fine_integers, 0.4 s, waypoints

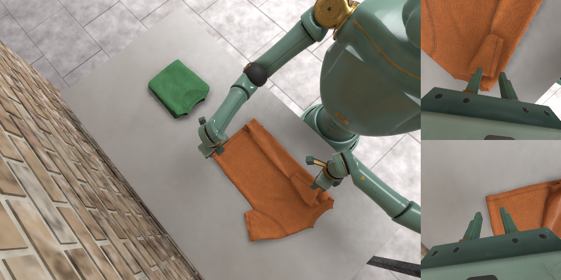R 568 -248 890, 1 1 -100, -100 4 -1, 40. L 371 105 883, 19 -1 -98, -97 -14 -19, 37. Base. Camera 729 3 1979, -16 -26 -95, -74 67 -6
56766,-24759,89028,-21650,22546,16,3997,37094,10494,88270,-22792,19724,-2258,3662,0,0,0

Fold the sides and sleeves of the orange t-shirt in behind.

57228,-24737,88509,-21595,22574,-75,3997,36650,10236,87723,-22732,19748,-2322,3662,27,-2,1
